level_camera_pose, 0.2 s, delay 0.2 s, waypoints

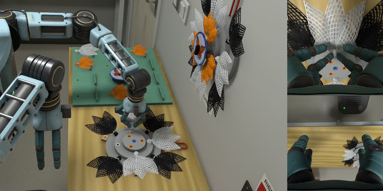R -167 625 560, 0 100 0, -16 0 99, 112, tips 19 -66 131, 19 66 131, -19 66 131, -19 -66 131. L 50 865 920, -1 99 11, 99 0 16, 28, tips 19 22 109, 19 -22 109, -19 -11 130, -19 10 130. Base. Camera 926, 7 62 78, 99 -11 0
R458656390500600500484500599112t500500500i500500500m500500500r500500500 L513716480499599511599500516028t500500500i500500500m500500500r500500500 B500500500

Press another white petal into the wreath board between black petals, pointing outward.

L513718480499599511599500515027t500501500i500501500m500512495r500488495
